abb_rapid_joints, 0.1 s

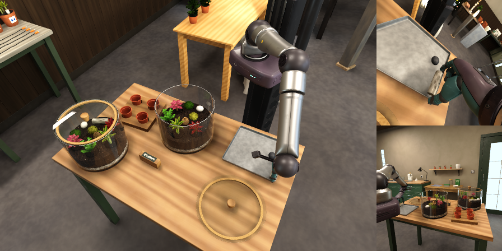R joints -61 78 -22 47 -145 -94 14, 349 443 29, 0 0 -100, -90 -44 0, 60, tips 15 -4 124, 15 97 126, 6 44 74, -10 40 66, -22 39 60. Torso joints 785. Base. Camera 924 678 930, -36 -55 -75, -81 59 -4
MoveAbsJ [-61.3,78.3,-21.6,46.8,-144.9,-94.1,14.3], vmax, fine, tool0;
g_MoveTo 59.7;
Set_thumb [14.8,-4.2,124.2];
Set_index [14.9,97.4,125.8];
Set_middle [5.8,43.6,74.2];
Set_ring [-10.0,40.0,65.8];
Set_little [-21.7,39.1,59.7];
Set_torso [785.2];
Set_base [0.0,0.0,0.0];

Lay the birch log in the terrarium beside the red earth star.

MoveAbsJ [-61.4,78.3,-21.6,46.8,-144.9,-94.1,14.3], vmax, fine, tool0;
g_MoveTo 51.9;
Set_thumb [14.8,1.8,124.2];
Set_index [14.9,93.4,124.8];
Set_middle [5.8,43.6,74.3];
Set_ring [-10.4,40.4,65.4];
Set_little [-21.3,38.8,59.5];
Set_base [-0.1,-0.1,0.0];
